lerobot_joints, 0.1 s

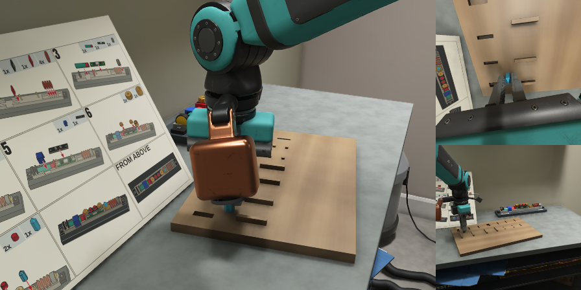R joints 4 -6 123 0 63 -125, 553 -36 41, 0 0 -100, -86 -51 0, 14. Camera 218 395 358, 58 -71 -40, -77 -64 1
{"j1.pos": 4.2, "j2.pos": -6.0, "j3.pos": 123.1, "j4.pos": -0.1, "j5.pos": 62.7, "j6.pos": -124.8, "grip.pos": 13}

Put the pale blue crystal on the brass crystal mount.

{"j1.pos": 4.2, "j2.pos": -6.2, "j3.pos": 122.7, "j4.pos": -0.1, "j5.pos": 63.4, "j6.pos": -124.8, "grip.pos": 11}
